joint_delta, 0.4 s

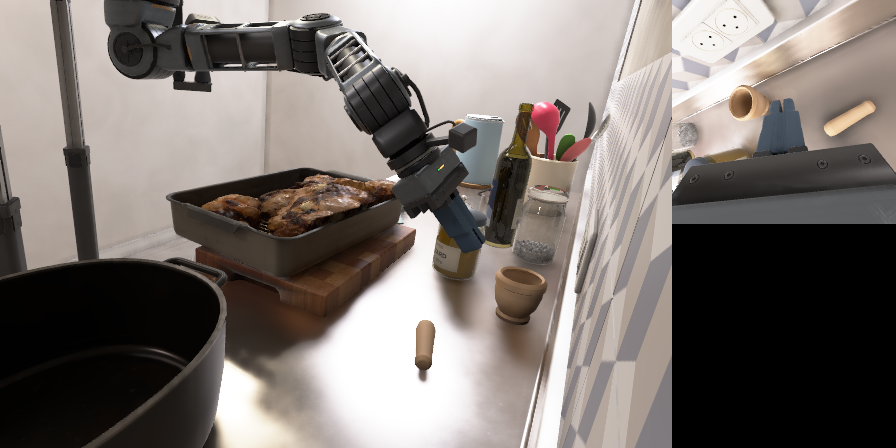R joints 27 97 107 71 120 65 -52, 783 -634 155, 58 -31 -75, -74 -58 -33, 2. Torso joints 379. Camera 447 -1121 360, 27 90 -33, 96 -25 8

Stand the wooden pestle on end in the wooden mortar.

R513483488463360478844534
